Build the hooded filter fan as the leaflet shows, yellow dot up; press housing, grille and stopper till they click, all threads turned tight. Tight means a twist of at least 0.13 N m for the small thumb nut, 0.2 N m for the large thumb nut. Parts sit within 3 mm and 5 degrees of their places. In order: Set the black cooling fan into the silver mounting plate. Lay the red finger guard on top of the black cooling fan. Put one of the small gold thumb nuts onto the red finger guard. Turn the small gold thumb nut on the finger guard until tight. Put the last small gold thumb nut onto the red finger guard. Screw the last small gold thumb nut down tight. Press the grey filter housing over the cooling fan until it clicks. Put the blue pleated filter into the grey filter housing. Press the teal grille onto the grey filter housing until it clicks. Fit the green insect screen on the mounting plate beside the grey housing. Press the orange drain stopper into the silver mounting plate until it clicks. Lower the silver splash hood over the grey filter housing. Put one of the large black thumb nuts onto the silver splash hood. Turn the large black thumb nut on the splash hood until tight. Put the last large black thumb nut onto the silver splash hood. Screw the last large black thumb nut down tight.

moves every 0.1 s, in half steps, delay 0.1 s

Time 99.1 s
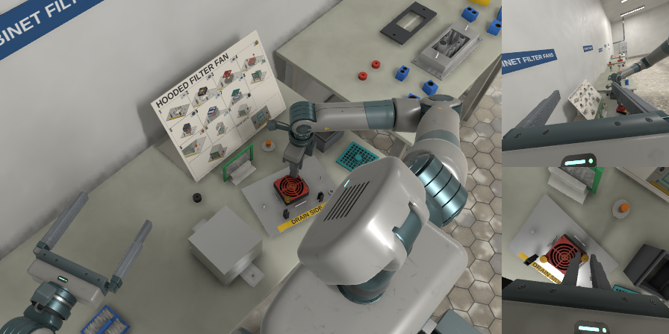C558 R532808437501600500545500589024e616731429 L433698350539507592591509461128e418749225

R501498498500344500500
R501498498498346499500
R501498498498346499500
R501498498498346499500
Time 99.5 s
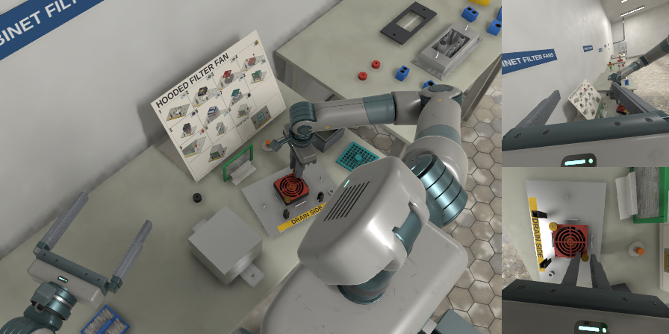C558 R532808437501600501454500589024e615726432 L433698350539507592591509461128e418749225

R501498498499352502500
R503498499499390502500
R501498498
R501498498500474500500
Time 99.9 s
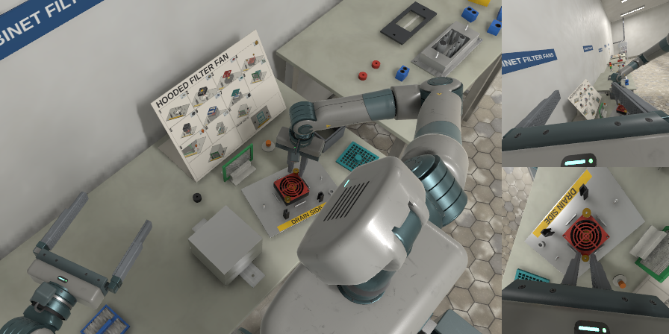C558 R532808437500600500407500536024e615722435 L433698350539507592591509461128e418749225

hold
hold
hold
R501498498500546500489
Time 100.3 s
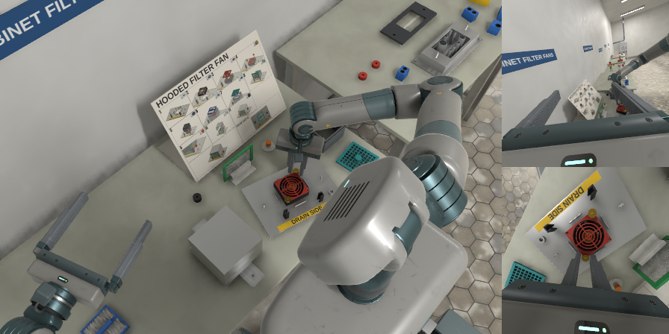C558 R532808437500600500404500530024e615722435 L433698350539507592591509461128e418749225

R501498498500592500500
R501498498500632500500
R501498498500648500500
R501498498500654500500
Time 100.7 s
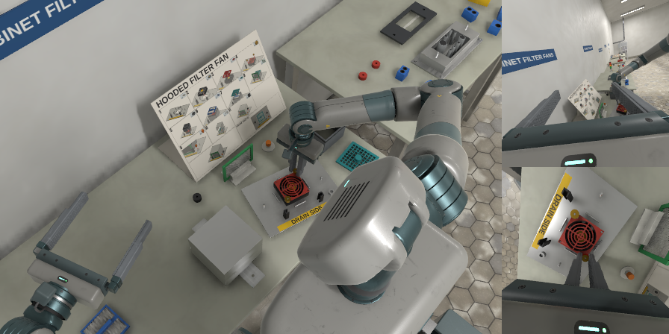C558 R532808437500600500421500562016e615723434 L433698350539507592591509461128e418749225

R501498498500656500500
R501498498500656500500
R500498500502654501500
R500498500502654501500
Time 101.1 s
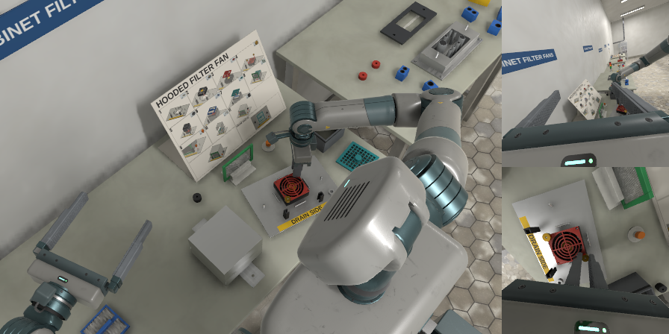C558 R532808436500600500503500600016e616728431 L433698350539507592591509461128e418749225

R500498500502654501500
R500498500503656499500e497548470
R500498500501656498500
R500498500500656500500
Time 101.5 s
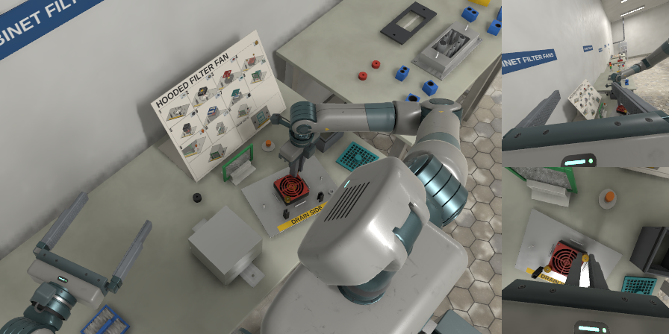C558 R532808436500600500576500565016e616733428 L433698350539507592591509461128e418749225

R500498500502640501500
R502498501502562501500
R502498501502472501510
R502498501500398500508
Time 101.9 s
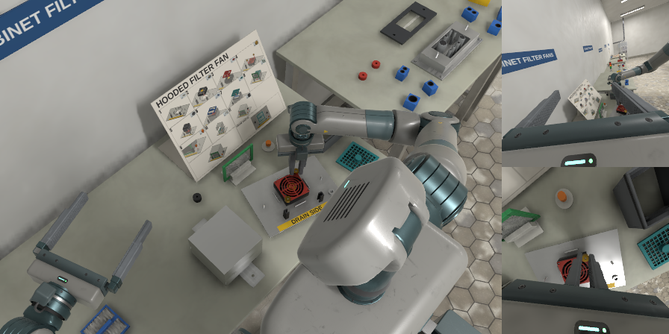C558 R532808436500600500600500509016e615740423 L433698350539507592591509461128e417749225

R502498501500362500500
R501498498500350500500
R501498498500346500500
R502498497500346500500
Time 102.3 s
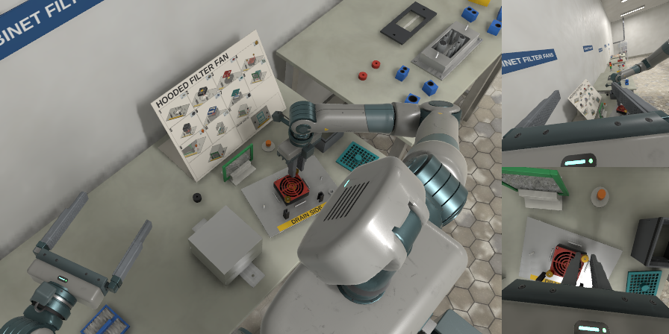C558 R532808437501600500570500571024e616735427 L433698351539507592591509461128e417749225

R502498497500344500500
R502498497500344500500
R501498498500344500500
R501498498498346499500
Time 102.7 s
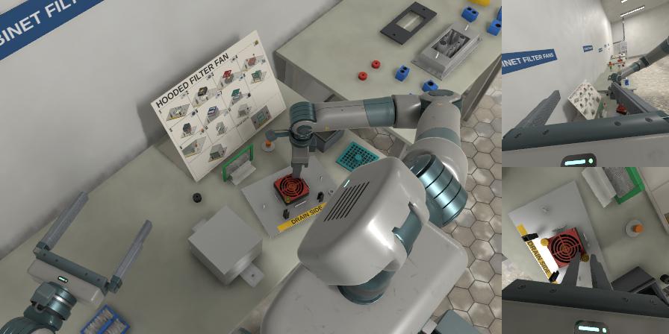C558 R532808436500600501494499600024e615729431 L433698350539507592591509461128e417749225

R501498498498346499500
R501498498498346499500
R501498498497360501500
R503498499500438500500
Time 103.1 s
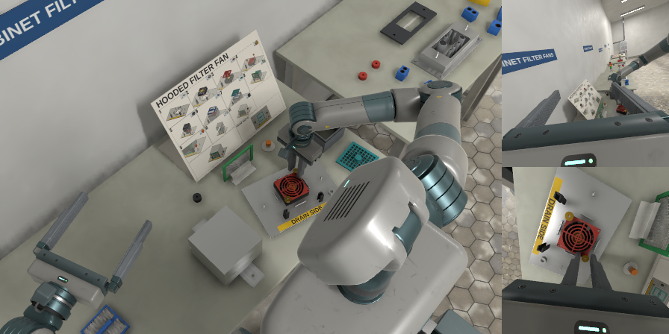C558 R532808436501600500422500563024e615724434 L433698350539507592591509461128e417749225

R501498498500528500489
R501498498500602500500
R501498498500638500500
R501498498502650501500
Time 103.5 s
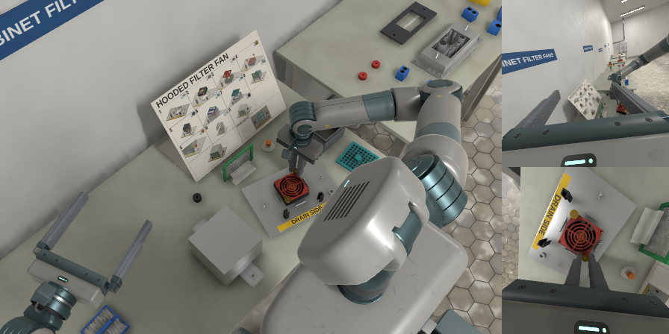C558 R532808436501600500428501570016e615724434 L433698350539507592591509461128e417749225

R501498498502654501496
R501498498502654501500
R500498500502656501500
R500498500502656501500
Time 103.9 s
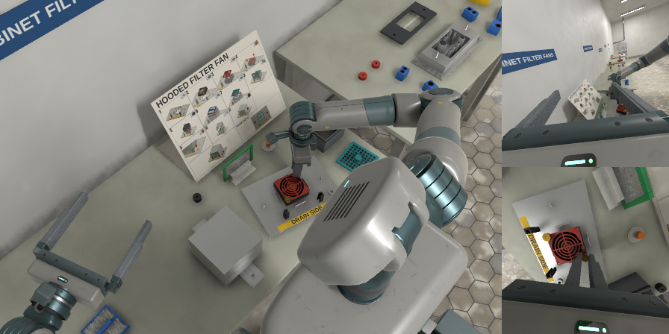C558 R532808436501600500503500600016e615728431 L433698350539507592591509461128e417749225

R500498500502656501500
R500498500502656501500
R500498500502654501500
R500498500502654501500
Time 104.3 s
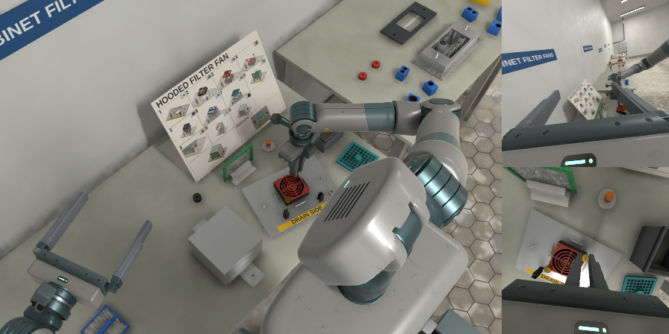C558 R532808436500600500569500572016e616733428 L433698350539507592591509461128e417749225

R500498500503640499500
R502498501501564498500
R502498501500472500510
R502498501500398500508
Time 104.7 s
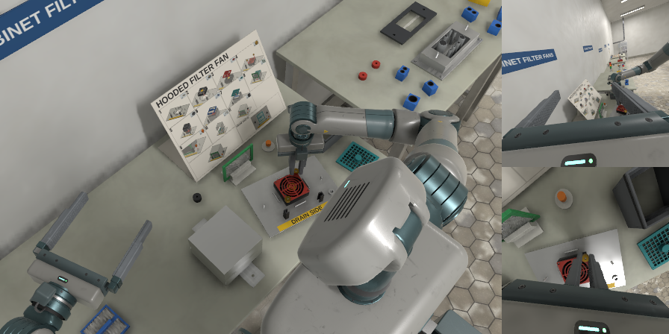C558 R532808436500600500600500509017e615739423 L433698350539507592591509461128e417749225

R501498498500362500500
R501498498500350500500
R502498497500346500500
R502498497500344500500
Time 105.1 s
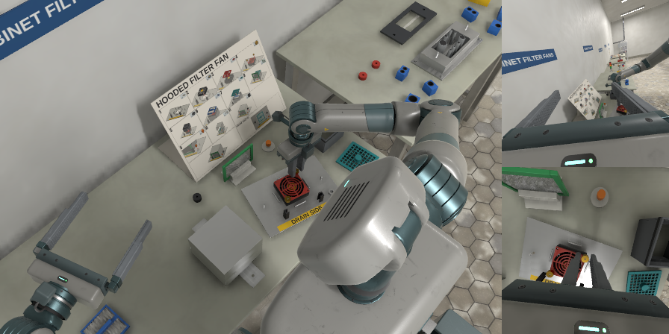C558 R532808437501600500571499571024e615734427 L433698350539507592591509461128e417749225

R502498497499344502500
R501498498498344499500
R501498498498346499500
R501498498500346500500
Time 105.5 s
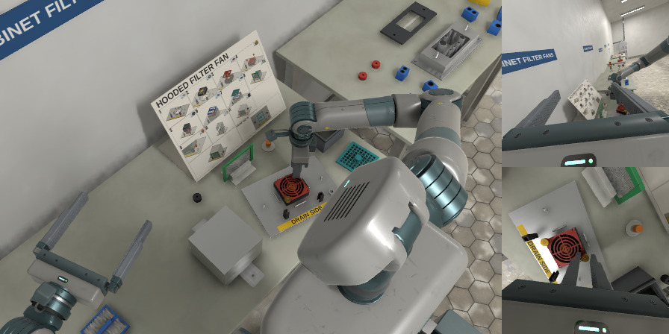C558 R532808436500600500505500600024e615728431 L433698350539507592591509461128e417749225

R501498498500346500500
R501498498499344502500
R501498498498352499500
R503498499498390499500
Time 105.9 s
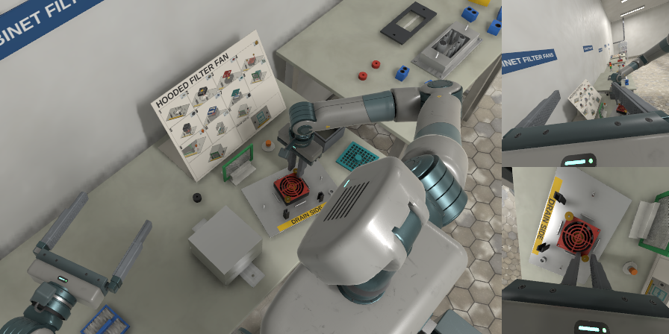C558 R532808436500600500422500563024e615724434 L433698350539507592591509461128e417749225

hold
hold
hold
hold
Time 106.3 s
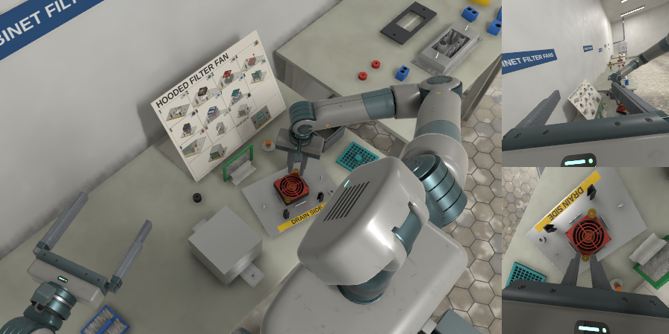C558 R532808437501600500405501530024e614722435 L433698350539507592591509461128e417749225

hold
R501498498502546501489
R501498498502592501500
R501498498502632501500
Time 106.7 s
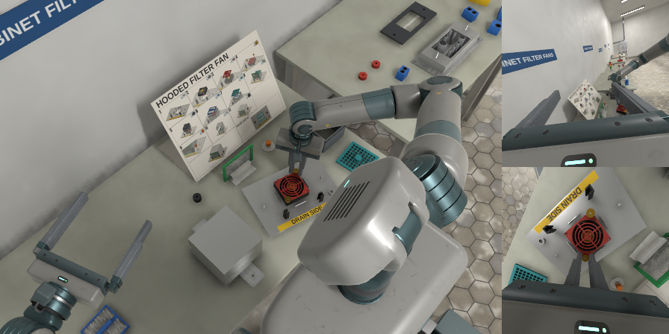C558 R532808437501600500408501539017e614722435 L433698350539507592591509461128e417749225

R501498498500648500500
R501498498500654500495
R501498498502656501500
R500498500502656501500
